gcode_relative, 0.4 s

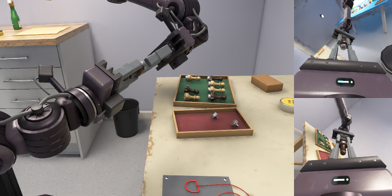R 445 285 193, -13 98 15, 52 -6 85, 26. L 443 323 197, 13 -98 -13, -78 -2 -63, 31. Camera 803 -10 350, -67 61 -43, 69 72 -5

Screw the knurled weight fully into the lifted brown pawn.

T1 G91 G1 X-0.1 Y0.0 Z0.0 A0.0 B0.0 C0.0 S0.0
T2 G91 G1 X0.2 Y-0.6 Z0.2 A-0.1 B0.2 C0.0 S12.7
